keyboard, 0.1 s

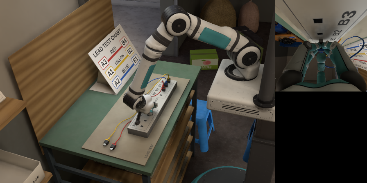R -11 1034 1304, 30 69 65, -27 -59 76, 18, tips 0 -14 146, 14 -5 146, 11 11 150, 13 -17 93, -15 -6 150. Base. Camera 1122, -4 58 81, 100 8 0

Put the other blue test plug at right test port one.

> f1 x15
